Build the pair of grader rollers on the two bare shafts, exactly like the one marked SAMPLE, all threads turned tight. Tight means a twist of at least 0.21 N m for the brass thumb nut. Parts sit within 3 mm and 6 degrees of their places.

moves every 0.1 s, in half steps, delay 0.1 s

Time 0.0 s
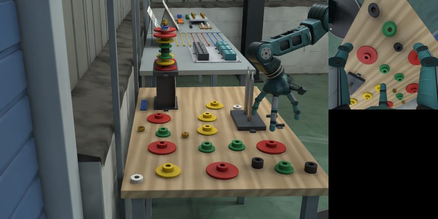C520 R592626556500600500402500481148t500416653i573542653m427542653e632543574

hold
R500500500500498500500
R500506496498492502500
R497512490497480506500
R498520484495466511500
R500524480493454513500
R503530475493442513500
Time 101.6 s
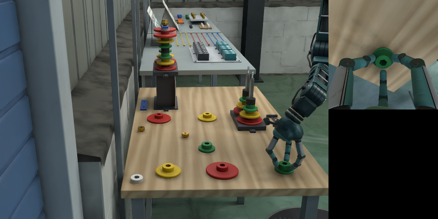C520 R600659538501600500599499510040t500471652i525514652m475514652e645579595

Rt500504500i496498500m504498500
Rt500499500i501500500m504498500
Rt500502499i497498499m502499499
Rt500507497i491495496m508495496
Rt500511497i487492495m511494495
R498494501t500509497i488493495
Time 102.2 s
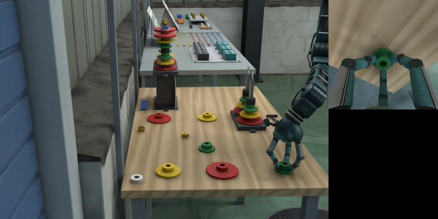C520 R600659538501600499599500510035t500473652i523513652m479512652e645579595

R496468505
R494440513
R484418538500502500500
R474408565500506500500t500510496i487492494m512493495
R470408584500510500500t500511496i485491494m513492494
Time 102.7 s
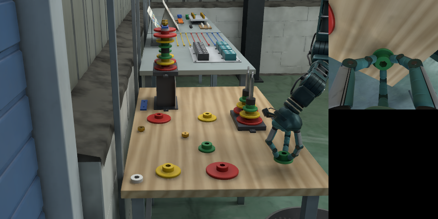C520 R597646544500600499600500509034t500474652i522513652m479512652e648580604

R470414593502512499500t500513495i484490492m515491493
R473420601502516499500
R477424603502518499500i484490492
R482426605502520499500i484490492
R487426609503522501500
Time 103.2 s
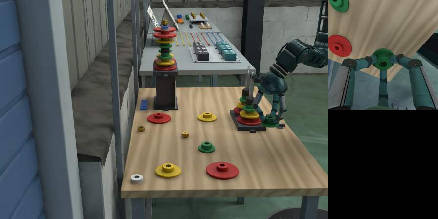C520 R590624569501600499600499496033t500474652i522513652m479512652e655581613

R493428610503524501500
R494432612502528499500
R494438616502530499500
R495444618502534499500
R497450621503536498500
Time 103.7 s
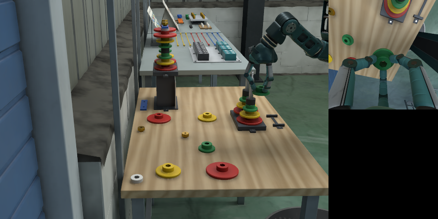C520 R588606599500600498596499472033t500474652i522513652m479512652e659580613

R498458623504538500500
R500466627503540501500
R504476624502540499500
R507486604502532499500
R508494575503522498500
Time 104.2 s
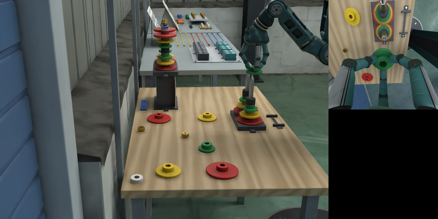C520 R589596630500600498581499441033t500474652i522513652m479512652e652581612

R505498539503512498500
R501500513503506501500i485490492
Rt500510496i487491494m512493495
Rt500508497i490492495m509494496
R500502500i490492495
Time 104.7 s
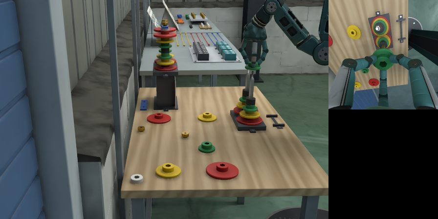C520 R590596638500600499576499435033t500474652i522513652m479512652e651581612

R499514498i490492495m510494496
R501528497500502500500i490492495
R501534497i490492495
R501534497i490492496
R500536500i490492496
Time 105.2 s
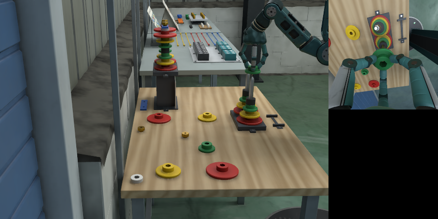C520 R590602637500600499575499434034t500474652i522513652m479512652e656581611

R500536500i490492495
R500538500i489492495
R500540500i489492495
R500558500i490492495
R502576499i490492495
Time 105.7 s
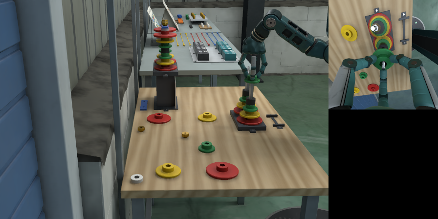C520 R590612637500600499575499434034t500474652i522513652m479512652e662580609

R502578499i490492495
R502562499500500500500t500507497i491493496m508495496
R500536500t500502499i497498499m503498499
Rt500499500i501500500m499500500
Rt500499500i501501500m499501500
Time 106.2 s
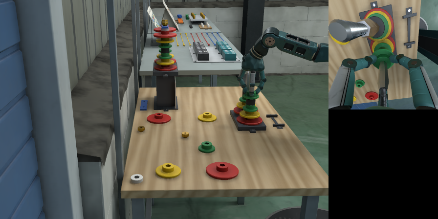C520 R590628637501600499575499434035t500473652i523513652m479512652e666580608

Rt500498500i502501500m498501500
Rt500498500i502501500m498501500
Rt500497500i503502500m497502500
Rm496502500
hold
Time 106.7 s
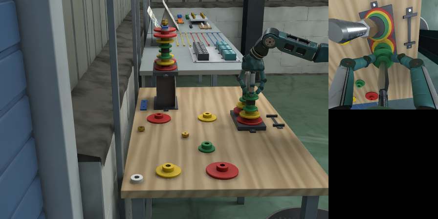C520 R590627637501600499575499434042t500470652i526515653m475514652e666580608

Rt500499500
hold
hold
R500470500t500498500i502501500m498501500
R500436500
R498404501t500498500i502501500m498501500
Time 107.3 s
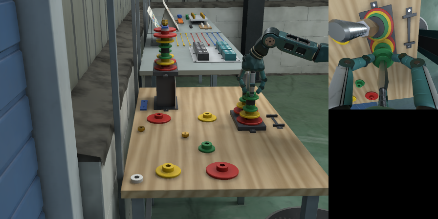C520 R590625637501600499575499434046t500468652i527516653m473516652e665580608

R497390499
R494392494
R485410483499494498500
R462446460499484498500
R439482434499474498500
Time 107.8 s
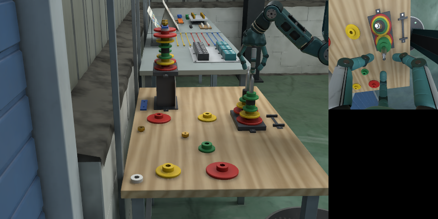C520 R588598635500600499577500436050t500466652i529517653m471517652e650581612

R428518420499472498500
R425544417500474500500
R428564417498478501500
R431572422498482501500
R433576426498484501500
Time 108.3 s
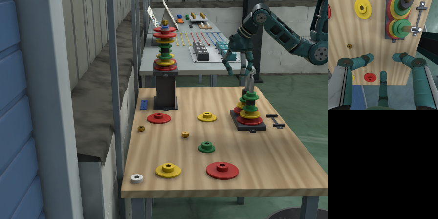C520 R571605616501600500589499454051t500466652i529517653m471517652e643580611

R432580424499486503500
R433580426499488503500
R433580426499490503500
R433582426497492502500
R435584429497494502500
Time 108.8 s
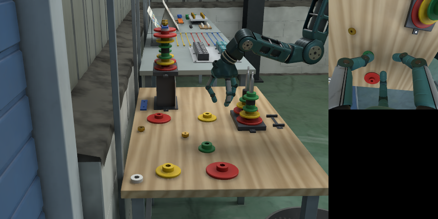C520 R553625596502600500594499466051t500466652i529517653m471517652e632578606

R443584438499496503500
R450584446499498503500
R463576459
R478564476
R491542489
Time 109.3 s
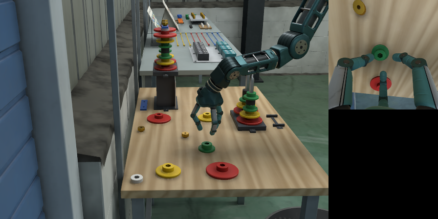C520 R539647580502600500595498469051t500466652i529517653m471517652e615570597

R498518497
hold
hold
hold
R498510501
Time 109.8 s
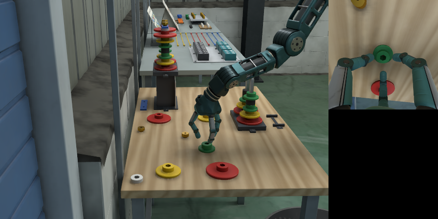C520 R538652579501600499595499469051t500466652i529517653m471517652e611568596

R500520500t500502500i498499500m502499500
R500526500500502500500t500503500i495497499m504498499
R500526500t500501500i498499500m502499500
R500526500t500504500i496497500m504498500
R500520500t500504500i496498500
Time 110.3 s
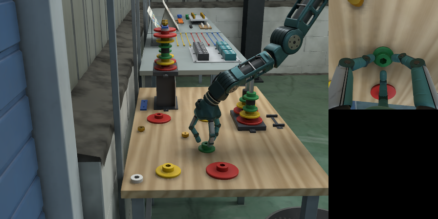C520 R538658579501600499595499468045t500468652i526515652m473515652e606565594

R500512500t500504500m504498500
Rt500504500i496497500m504498500
Rt500504500i496498500m504498500
Rt500501500i499499500m501500500
Rt500505498i493496497m507496497
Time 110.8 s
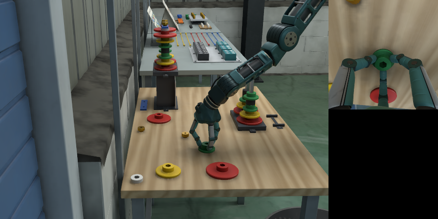C520 R538660579501600499595499468036t500473653i523513653m477513653e604563593

Rt500510496i487492493m513492494
Rt500513495i483490492m516491492
R501496502i484491492
R500474504t500512495
R501452509
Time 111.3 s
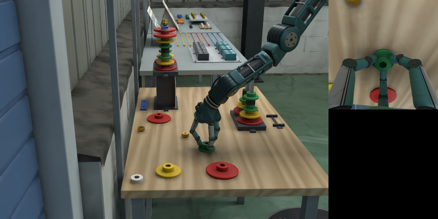C520 R538659579501600500595499468034t500474652i521512652m478513652e605564593

R504432526500502500500
R508420551500504500500
R511412571500508500500
R517414586500512500500
R523416594499514498500
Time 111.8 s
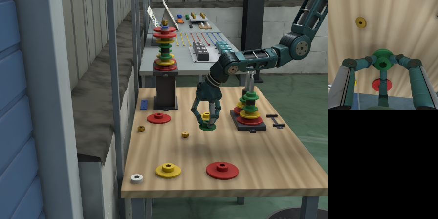C520 R541637593500600499593500463033t500474652i521512652m478513652e621574603

R527420598501516497500
R532422598502516499500
R538424596502516499500
R544426595502518499500
R549428595501520497500
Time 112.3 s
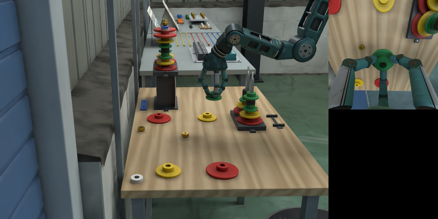C520 R549618616500600499587500451033t500474652i521512652m478513652e627577610

R558434594501522497500
R565438594502522499500
R573446592502524499500
R582452588502526499500
R589460584501526497500
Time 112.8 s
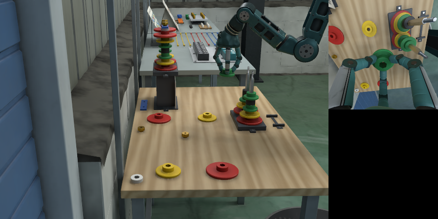C520 R568601642500600499574500433033t500474652i521512652m478513652e635579616

R596470577501528497500
R593480563502528499500
R575490546502522499500
R550496528501516497500
R523498514
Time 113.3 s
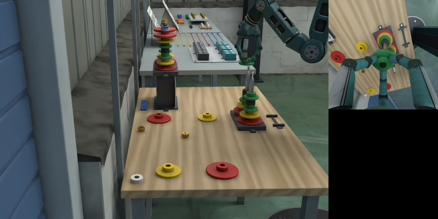C520 R589596657500600499559499420033t500474652i521512652m478513652e643580617

R505500504
hold
hold
R500510500500496500500
R503522501500492500500
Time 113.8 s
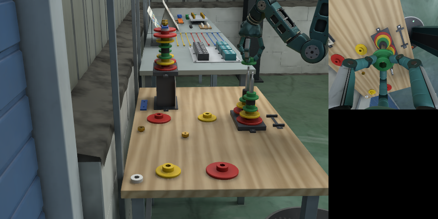C520 R590597657501600499559499420033t500474652i521512652m478513652e644580617

R503532501
R501534502
R500536500500498500500
R500534500
R500534500
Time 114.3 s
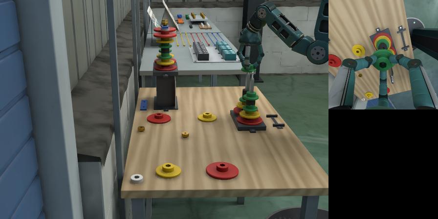C520 R590605657501600499562499422033t500474652i521512652m478513652e648580614

R500538500
R502554499
R502570499
R502572499
R500560500t500509496i489493495m511493495
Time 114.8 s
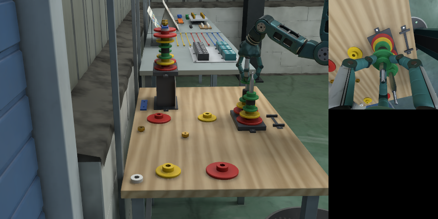C520 R590621657501600499562499422033t500474652i521512652m478513652e655581610

R502534499t500503499i496498499m504498499
R502512499t500499500i501500500m499500500
Rt500499500m499501500
R500500500t500498500i501501500m499501500
Rt500498500i502501500m498501500
Rt500497500i503502500m497501500
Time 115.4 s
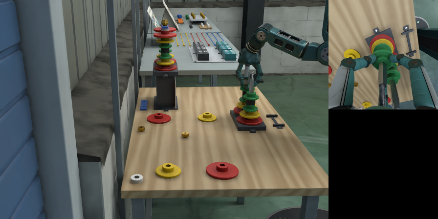C520 R591625657501600499562499422039t500471652i523513652m476514652e656581610

hold
Ri503502500m498501500
hold
Rm499501500
hold
Rt500499500
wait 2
R500468500t500498500i502501500m498501500
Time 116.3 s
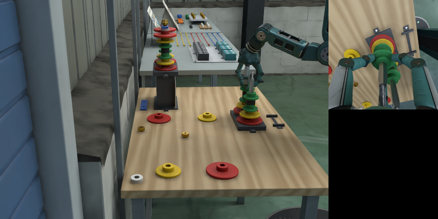C520 R590625657501600499562499422046t500468652i527516652m473516652e656581610

R500432500
R498400501
R497388502
R482400502
R463426501
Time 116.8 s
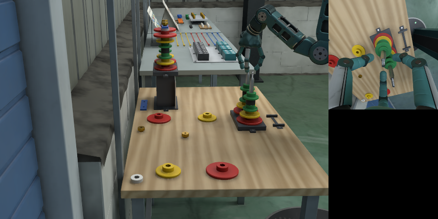C520 R589601657500600500562500422050t500466652i529517652m471517652e647580615

R434466500
R412506502
R405550502
R411584501500502500500
R423604500501506502500
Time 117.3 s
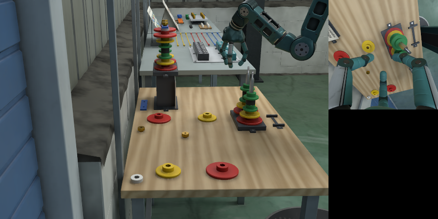C520 R568606658502600499562498421050t500466652i529517652m471517652e632578621

R433612501501508502500
R437614501502508503500
R442618501502510503500
R446618500499510503500
R453614500499510503500
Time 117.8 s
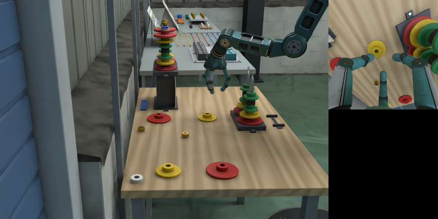C520 R552636658502600499555498417050t500466652i529517652m471517652e622574622

R468596501502510503500
R483574499502508503500
R494542499
hold
hold
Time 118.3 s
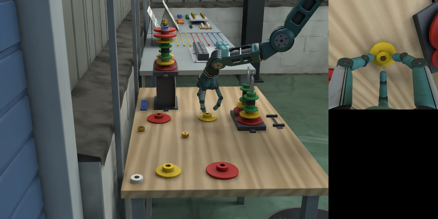C520 R547652658501600499551499414050t500466652i529517652m471517652e613570624

hold
R502510499
R501520497t500502500i498499500m501499500
R499526498t500503499i496498499m504498499
R500526500500502500500t500501500i498499500m501499500
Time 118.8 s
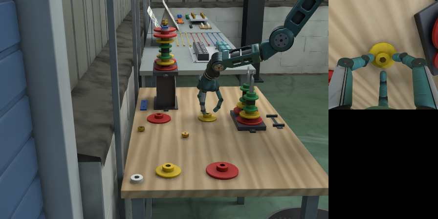C520 R547655658500600499551499414049t500467652i528516652m471516652e613570624

R501524502t500504500i496498500m504498500
R500520500500500500500t500503501
R500512500t500504500i496498500m503498500
R500504500t500504500i496498500m504498500
Rt500505500i496498500
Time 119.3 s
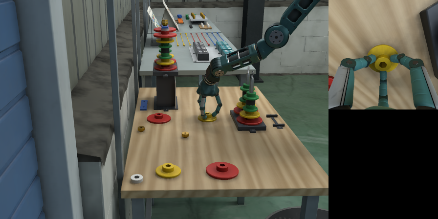C520 R547660658501600499550499414037t500473652i523513652m477513652e608567626

Rt500502500i496498500m504498500
Rt500502499i497498499m503498499
Rt500507497i491495496m509495496
Rt500512495i485491492m515491493
R500496500t500513495i484491492m516491492
R500470500500498500500
R500440500500496500500
R503410498500494500500
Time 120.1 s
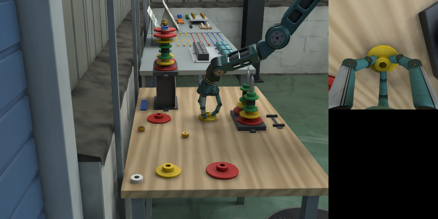C520 R547656658501600499551499414033t500474652i521512652m478512652e613570624

R507392496500490500500
R515382493500488500500
R521382492499488498500
R531384486499490498500
R540386480499488498500
